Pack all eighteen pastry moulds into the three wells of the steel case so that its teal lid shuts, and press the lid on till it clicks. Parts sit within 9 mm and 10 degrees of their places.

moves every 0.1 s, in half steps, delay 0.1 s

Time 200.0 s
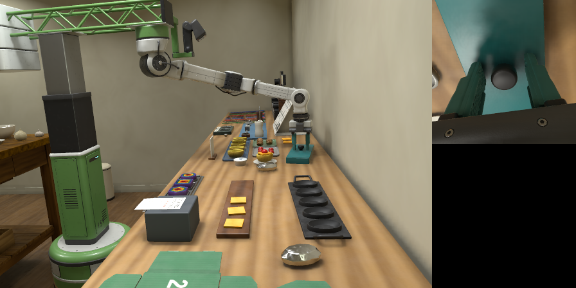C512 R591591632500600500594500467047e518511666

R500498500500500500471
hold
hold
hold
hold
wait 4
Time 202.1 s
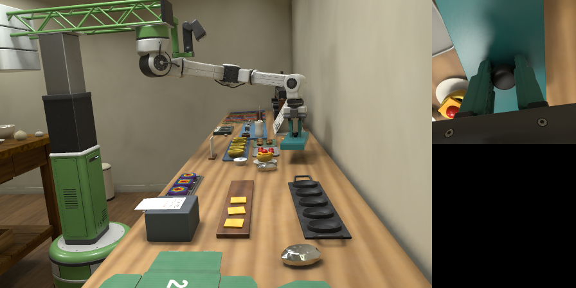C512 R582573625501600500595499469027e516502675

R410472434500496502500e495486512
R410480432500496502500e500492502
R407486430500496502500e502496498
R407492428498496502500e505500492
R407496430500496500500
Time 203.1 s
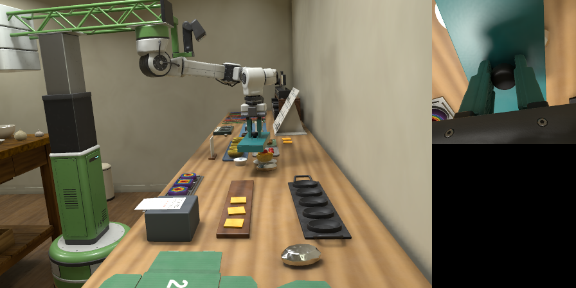C512 R533566589500600500597500476027e519501670

R410508432500496500500
R410510432500496502500
R410512432
R408516432500496500500
R408516432500496500500e512524407
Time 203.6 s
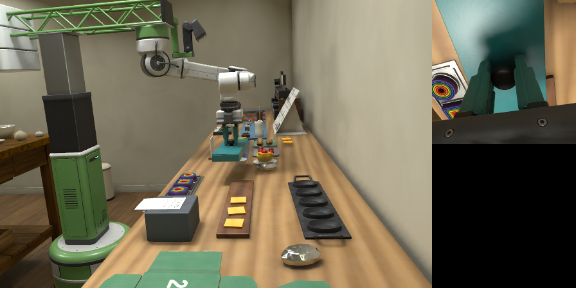C512 R509569571500600500598500480027e524507652

R410518434e505524403
R410518434498496500500e497528400
R410522434e491528398
R412524434500496500500
R414528433500496502500
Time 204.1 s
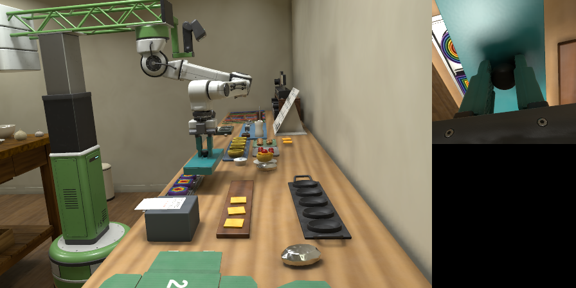C512 R484574553500600500599500483027e524514625

R416530439500496502500
R442528457500496500500
R470524477
R489514491498498500500
hold
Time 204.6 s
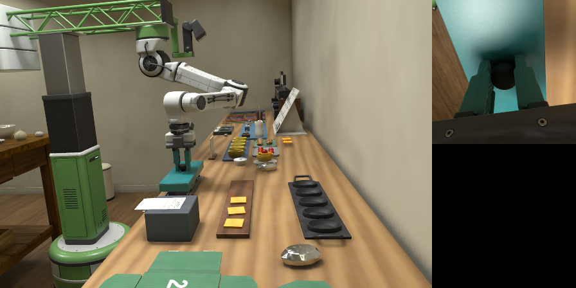C512 R467582540500600501599500487027e518522605

hold
hold
R500502502
R500506502
R500514500
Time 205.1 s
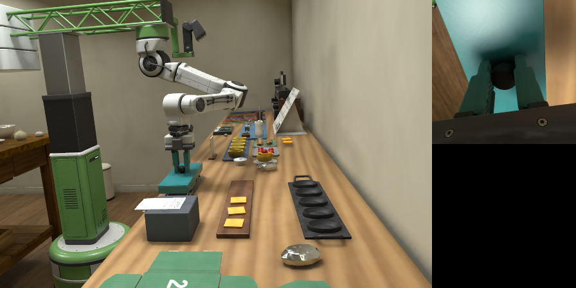C512 R466583540500600500599500487027e517522605

R500520500
R500514500
hold
hold
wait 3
R500504500
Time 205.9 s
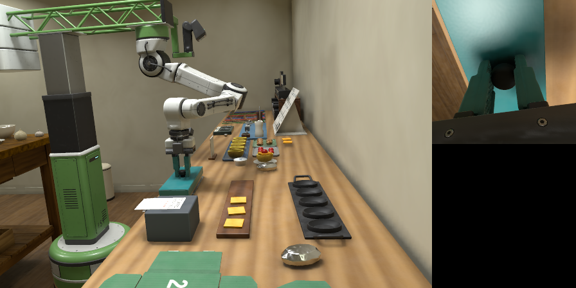C512 R466586540500600500599500487027e517524606

R500508500
R500510500
R500510500
R500508502
hold
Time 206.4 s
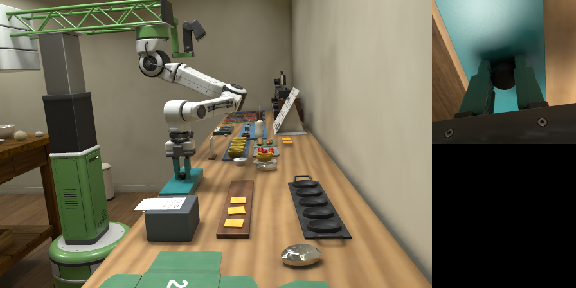C512 R466589540500600500599500487027e516525606

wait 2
R500506498
R500514498
R500520498e498502496
R500524500
R500524500
hold
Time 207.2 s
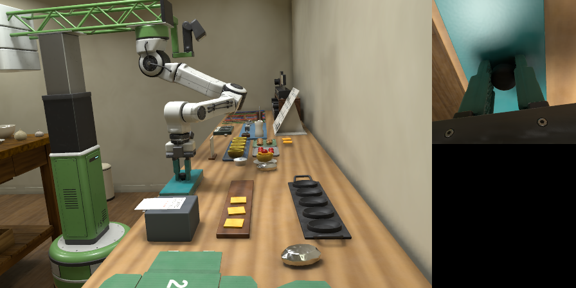C512 R467590540500600500599500487027e516525606

hold
R500508498
R500498498
R500496498
hold
R500494498
hold
R500498500
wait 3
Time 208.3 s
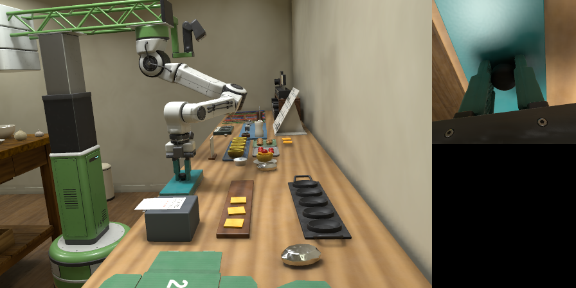C512 R466590540500600500599500487027e516525606

R500500500500500500517
hold
hold
hold
hold
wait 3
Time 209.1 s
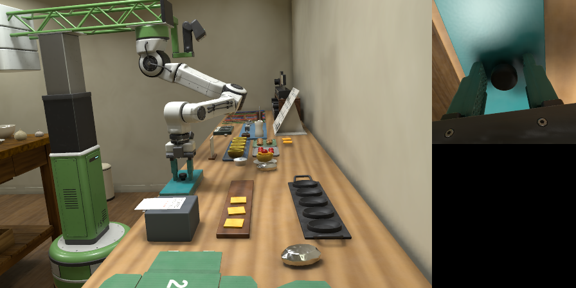C512 R467590540500600500599500487044e516525606

R500466500
R500430498
R498406498
R498400500e515450483
R500408500e513450483
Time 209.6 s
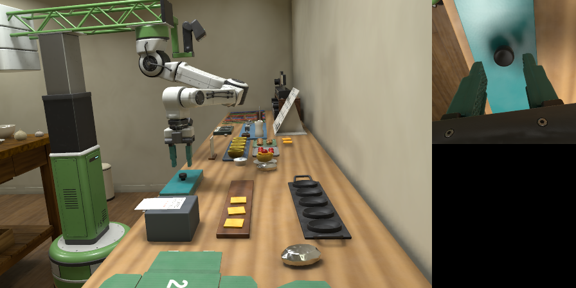C512 R466575540500600500599500487044e518520605

R500426500e509460487
R498458500
hold
hold
hold
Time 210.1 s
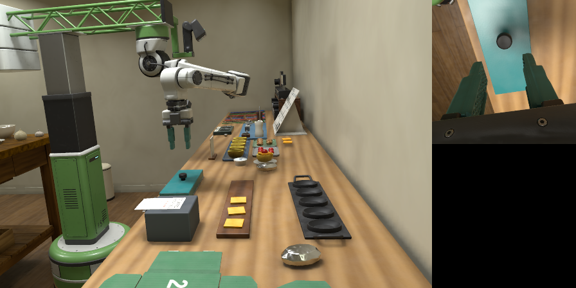C512 R466562540500600500599500487044e520512602

R500500500
hold
hold
hold
hold
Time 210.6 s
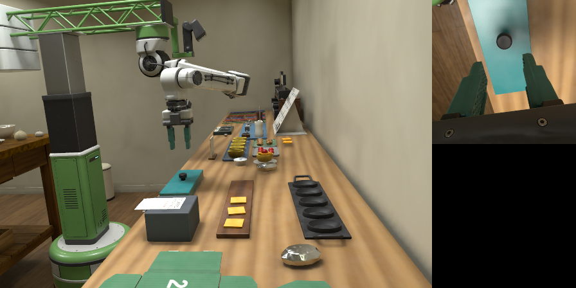C512 R466562540500600500599500487044e520512602

hold
hold
hold
hold
hold
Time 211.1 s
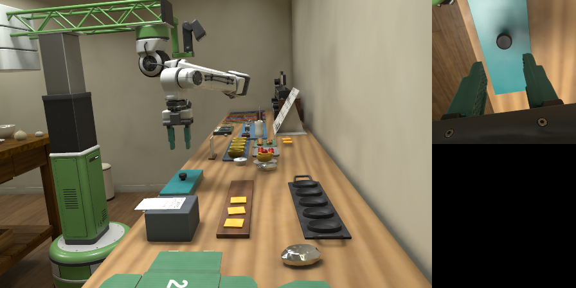C512 R466562540500600500599500487044e520512602

done
